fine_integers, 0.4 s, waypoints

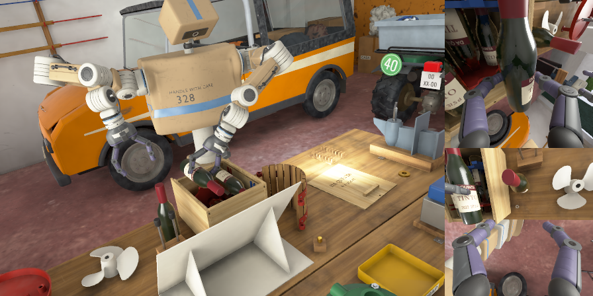R 372 -303 292, 6 21 -98, 14 -97 -20, 86, tips 0 -52 146, 0 51 147. L 394 -115 213, -9 -64 -76, 20 -76 61, 50, tips 0 32 146, 0 -35 147. Base. Camera 1338 -256 730, -88 22 -42, 30 94 -14
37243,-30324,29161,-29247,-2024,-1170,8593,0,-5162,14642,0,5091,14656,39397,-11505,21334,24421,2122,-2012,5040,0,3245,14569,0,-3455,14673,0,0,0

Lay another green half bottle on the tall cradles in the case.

37233,-30226,29194,-29261,-2033,-1163,8611,0,-5172,14641,0,5140,14715,39516,-12058,16315,24418,2069,-2018,3556,0,-258,13192,0,1647,12257,-6,-13,-2
